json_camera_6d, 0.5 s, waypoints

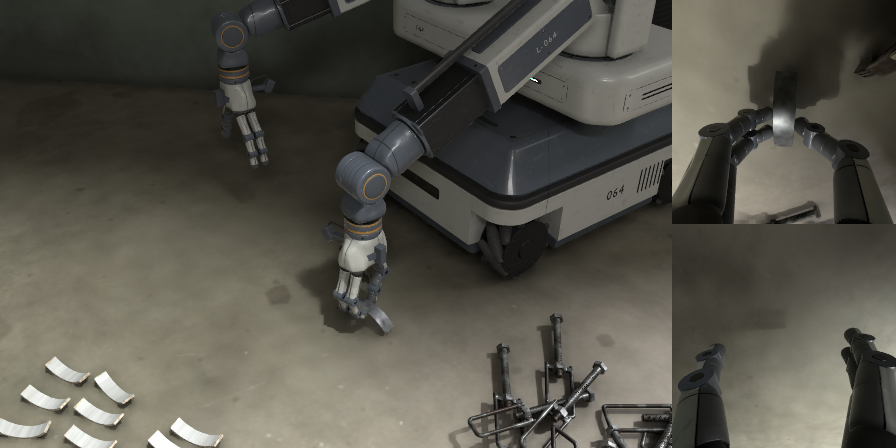R -195 -163 1605, 3 83 56, 55 46 -70, 126, tips 0 -75 146, 12 74 147, -12 74 147. L 48 133 1314, 3 83 56, 66 -43 61, 20, tips 0 19 145, 12 -19 146, -12 -18 146. Camera 891, -3 -83 -56
{"right": {"position": [-0.195, -0.163, 1.605], "rotation": [0.836, -0.327, 0.440, 0.547, 0.455, -0.702], "gripper": 0.126, "thumb": [0.000, -0.075, 0.146], "index": [0.012, 0.074, 0.147], "middle": [-0.012, 0.074, 0.147]}, "left": {"position": [0.048, 0.133, 1.314], "rotation": [-0.751, -0.349, 0.560, 0.659, -0.433, 0.615], "gripper": 0.020, "thumb": [0.000, 0.019, 0.145], "index": [0.012, -0.019, 0.146], "middle": [-0.012, -0.018, 0.146]}}

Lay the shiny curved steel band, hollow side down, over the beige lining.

{"right": {"position": [-0.194, -0.163, 1.605], "rotation": [0.836, -0.327, 0.440, 0.547, 0.455, -0.702], "gripper": 0.126, "thumb": [0.000, -0.075, 0.146], "index": [0.012, 0.074, 0.147], "middle": [-0.012, 0.074, 0.147]}, "left": {"position": [0.037, 0.059, 1.304], "rotation": [-0.664, -0.400, 0.631, 0.747, -0.387, 0.541], "gripper": 0.005, "thumb": [0.000, 0.013, 0.143], "index": [0.012, -0.016, 0.145], "middle": [-0.012, -0.014, 0.145]}}
